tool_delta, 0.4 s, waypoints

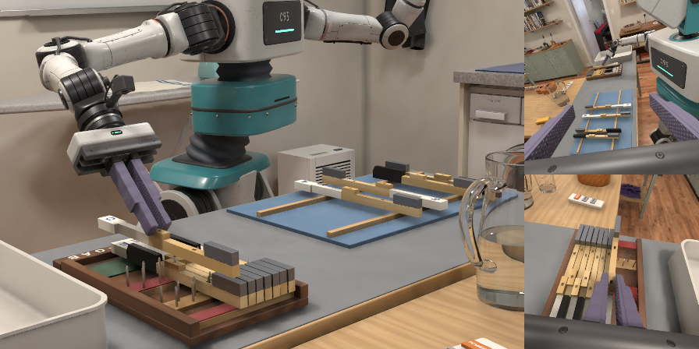R -160 316 1122, 48 68 -56, -76 0 -65, 12. L 358 -43 2006, -52 38 -76, -79 13 60, 128. Base. Camera 423, -1 22 98, 100 3 0

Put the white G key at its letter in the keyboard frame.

R498503503500500500488 L500500500 B500500500
